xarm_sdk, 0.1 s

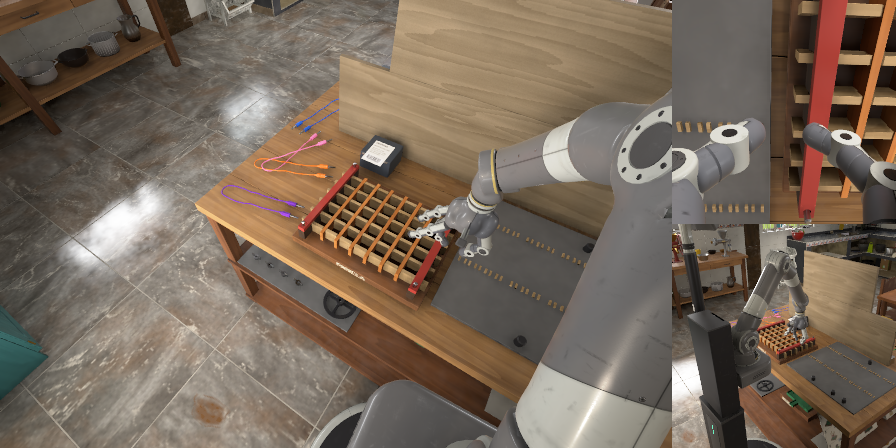R 562 143 143, 1 3 -100, 9 100 3, 30, tips 0 -28 176, 30 109 170, 0 26 178, -30 111 167. Base. Camera 4 192 871, 52 28 -81, 48 -88 0
arm.set_servo_cartesian([561.7, 142.7, 142.9, 178.5, 0.6, 174.9])
arm.set_gripper_position(168)
arm.move_thumb(0.0, -27.6, 175.5)
arm.move_index(30.3, 108.7, 169.7)
arm.move_middle(0.0, 25.9, 177.8)
arm.move_ring(-30.3, 111.1, 167.4)
base.move(0.0, 0.0, 0.0)

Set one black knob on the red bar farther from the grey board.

arm.set_servo_cartesian([540.4, 94.5, 142.8, 178.4, 0.4, 174.0])
arm.set_gripper_position(183)
arm.move_thumb(0.0, -29.2, 175.5)
arm.move_index(30.3, 118.1, 162.8)
arm.move_middle(0.0, 26.8, 177.8)
arm.move_ring(-30.3, 123.1, 158.4)
base.move(0.1, 0.0, 0.0)
